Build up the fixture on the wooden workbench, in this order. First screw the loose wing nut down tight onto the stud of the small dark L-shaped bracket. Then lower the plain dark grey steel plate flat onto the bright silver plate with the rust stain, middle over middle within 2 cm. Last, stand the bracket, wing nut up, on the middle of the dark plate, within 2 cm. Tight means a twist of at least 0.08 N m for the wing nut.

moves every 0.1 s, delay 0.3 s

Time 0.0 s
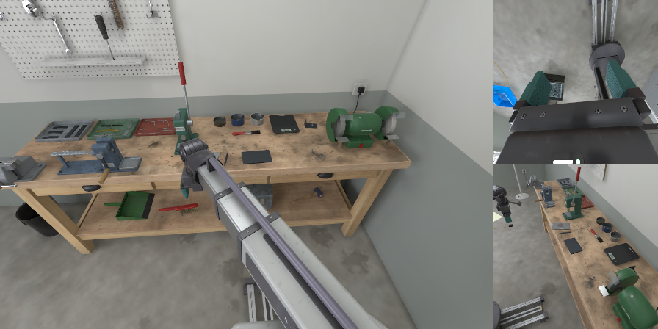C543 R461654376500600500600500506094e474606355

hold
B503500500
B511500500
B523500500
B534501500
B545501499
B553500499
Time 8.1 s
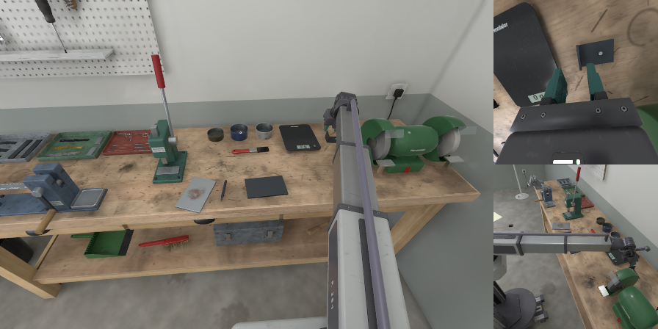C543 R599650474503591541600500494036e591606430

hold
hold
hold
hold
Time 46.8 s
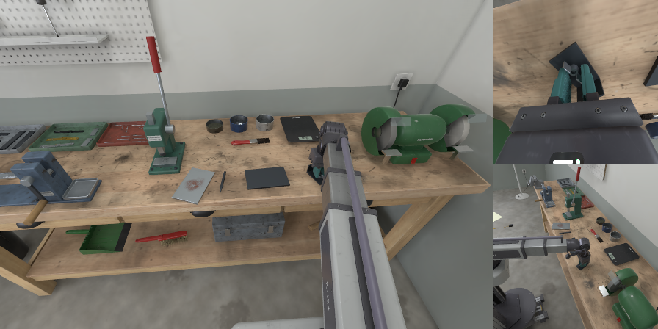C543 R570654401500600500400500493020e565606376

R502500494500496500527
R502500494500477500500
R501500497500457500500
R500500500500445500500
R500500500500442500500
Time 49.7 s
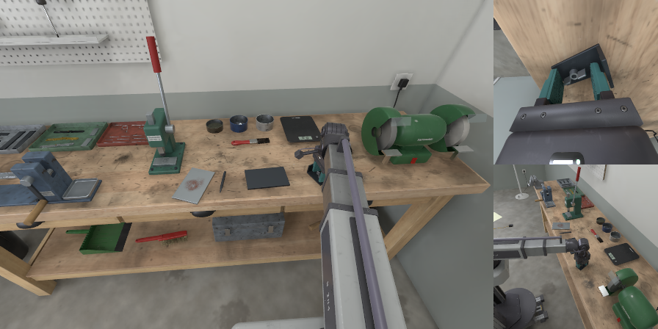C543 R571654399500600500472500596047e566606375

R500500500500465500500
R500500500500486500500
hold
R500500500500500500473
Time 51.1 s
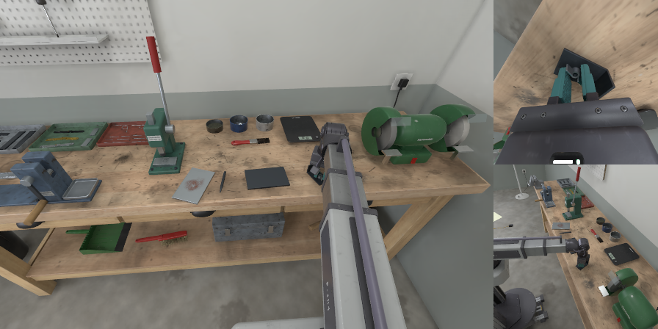C543 R571654399500600500410500544020e566606375

R500500500500555500500
R500500500500558500500
R500500501500559500500
R500500501500559500500
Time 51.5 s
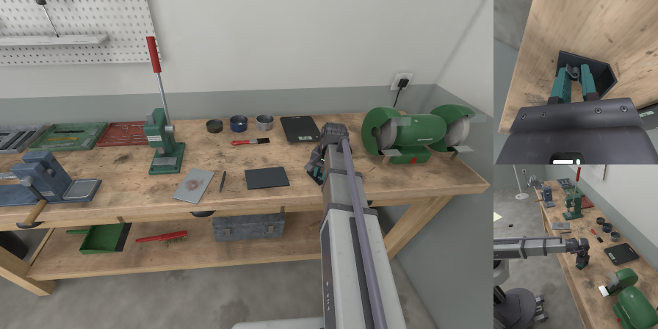C543 R571654399500600500435500576020e566606375

R500500500500558499500
R500500500500558499500
R500500500500559500500
R500500500500558500500
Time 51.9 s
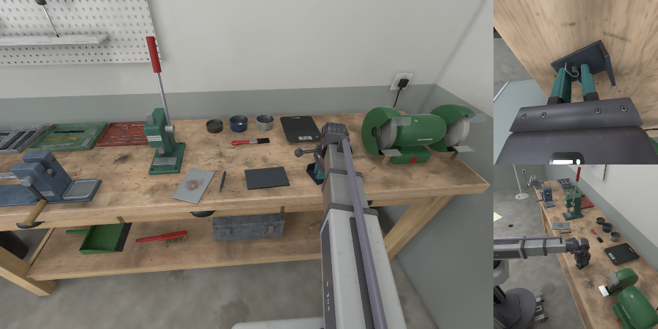C543 R571654399500600500501500600020e566606375

R500500500500558500500
R500500500500559500500
R500500500500559500500
R500500500500559500500
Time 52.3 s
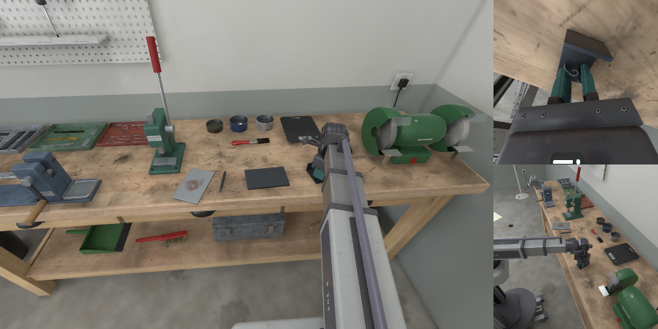C543 R571654399500600500574500568020e566606375

R500500500500558500500
R500500500500558500500
R500500500500558500500
R500500500500559500500
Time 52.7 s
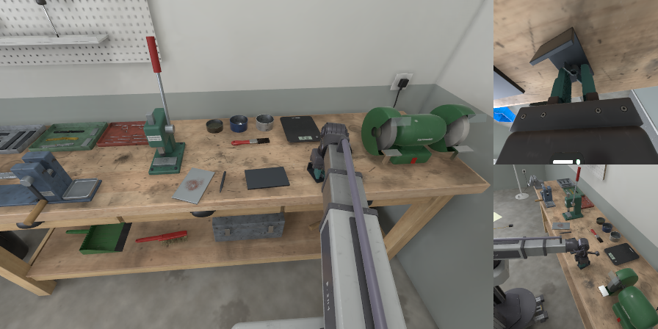C543 R571654399500600500600500492020e566606375

R500500500500559500500
R501500500500558500500
R501500500500559500500
R500500500500559500500
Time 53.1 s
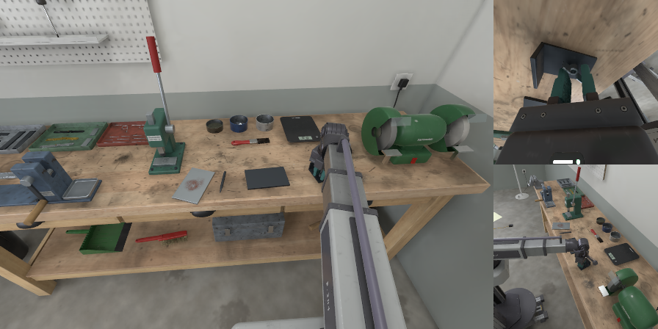C543 R571654399500600500562500421020e566606375

R500500500500559500500
R500500500500559500500
R500500500500558500500
R500500500500559500500
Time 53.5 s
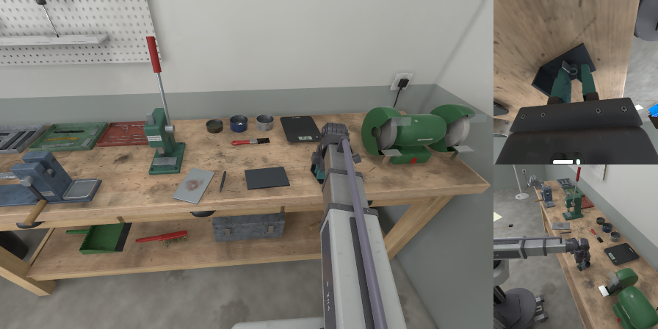C543 R571654399500600500485500401020e566606375

R500500500500558500500
R500500500500555500500
R500500499500536500500
hold
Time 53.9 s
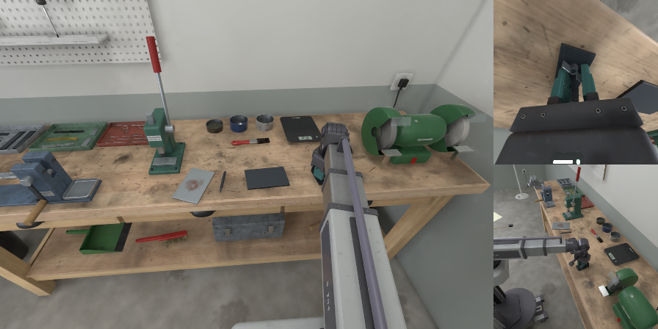C543 R571654399500600500417500444020e566606375

hold
hold
hold
R500499500
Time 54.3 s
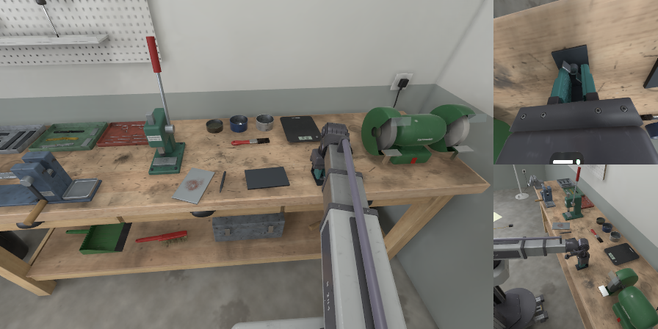C543 R571654399500600500400500493020e566606375

R500498500
R500498501
hold
R500499500
hold
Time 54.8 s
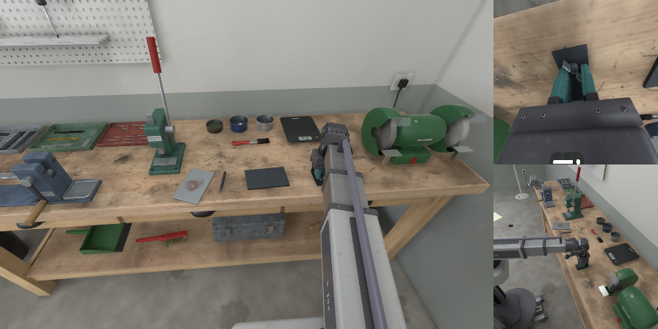C543 R571654399500600500400500493020e566606375

hold
hold
R501500496
R502500493500497500527
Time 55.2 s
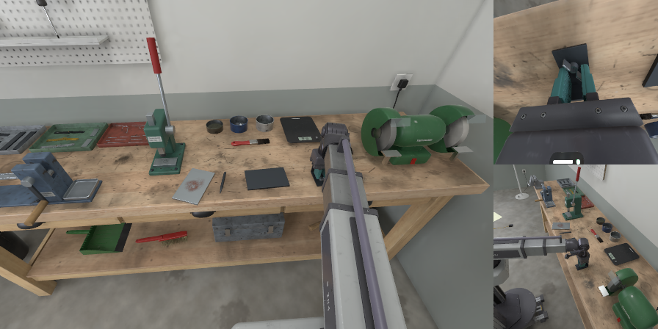C543 R571654399500600500400500493020e566606375

R502500493500479500500
R501500497500458500500
R501500500500445500500
R500500500500443500500
R500500500500444500500
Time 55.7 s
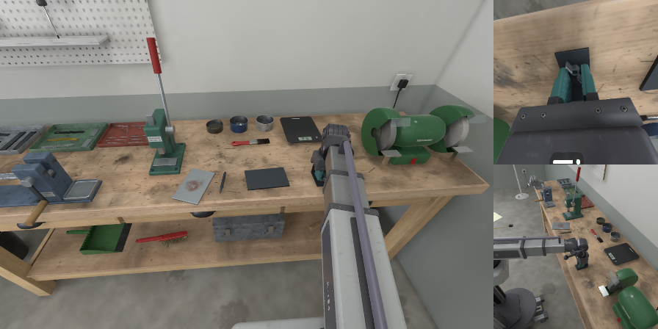C543 R571654397500600500403500474020e566606373

R500500500500444500500
R500500500500444500500
R500500500500443500500
R500500500500444500500
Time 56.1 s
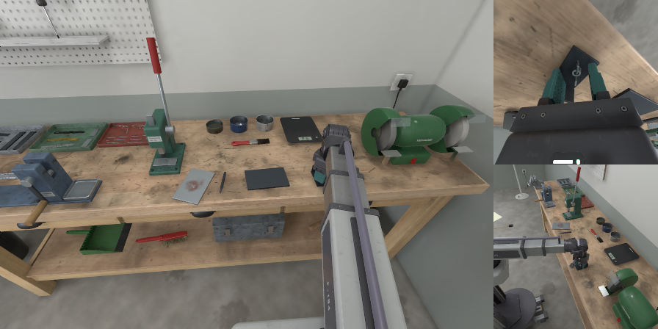C543 R572654397500600500451500413047e566606373

R500500500500443500500
R500500500500444500500
R500500500500443500500
R500500500500443500500
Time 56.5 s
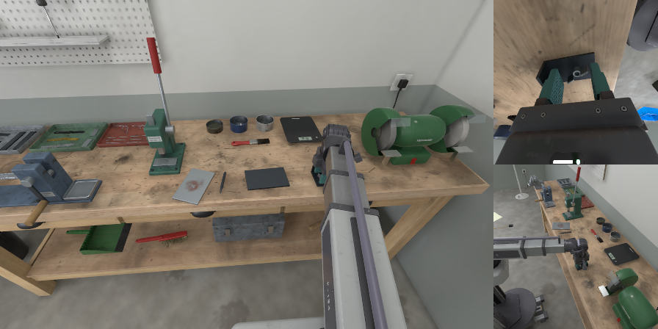C543 R572654397500600500518500402047e566606373

R500500500500443500500
R500500500500444500500
R500500500500444500500
R500500500500444500500
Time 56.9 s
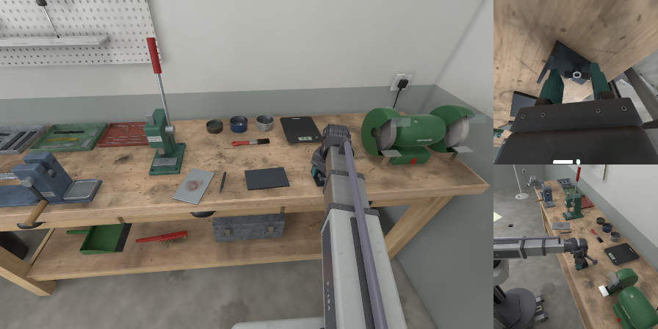C543 R572654397500600500583500445047e566606373

R500500500500447500500
R500500500500465500500
hold
hold
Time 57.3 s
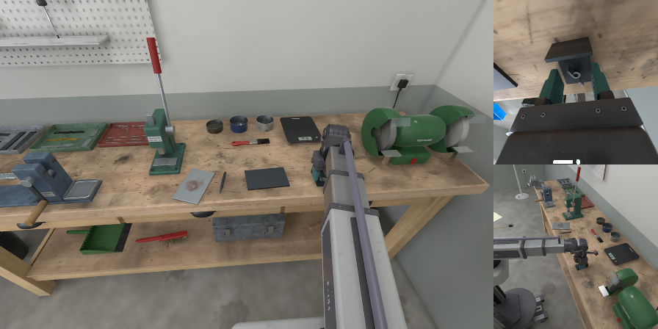C543 R572654397500600500595500530047e566606373

R500500500500500500460
R500500500500500500460
R500500500500500500460
hold
R500500500500501500462
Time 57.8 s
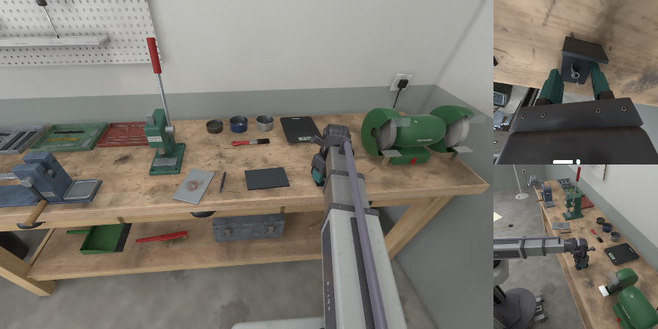C543 R572654397500600500587500549047e566606373

hold
hold
hold
hold
